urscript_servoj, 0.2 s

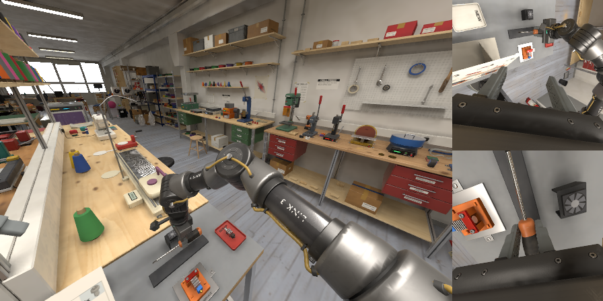R joints 101 -7 -129 69 -54 24 -118, 582 -19 87, -1 1 -100, 95 31 0, 26. L joints 143 63 -108 124 -59 37 -6, 428 261 431, 20 -55 -81, 0 -83 56, 70. Torso joints 842. Base. Camera 136 -33 673, 85 -33 -40, -36 -93 0
servoj([1.7562, -0.1219, -2.2497, 1.2066, -0.9472, 0.4180, -2.0610]) # right
rq_move(194) # right
servoj([2.4936, 1.0982, -1.8811, 2.1691, -1.0360, 0.6487, -0.0983]) # left
rq_move(93) # left
set_torso([0.842])
set_base([0.000, 0.000, 0.0000])

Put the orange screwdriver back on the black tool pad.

servoj([1.6650, -0.1361, -2.2194, 1.1200, -0.9965, 0.3612, -2.1804]) # right
rq_move(255) # right
servoj([2.5069, 1.0891, -1.8754, 2.1534, -1.0449, 0.6677, -0.0971]) # left
set_torso([0.834])
set_base([0.000, 0.000, 0.0001])
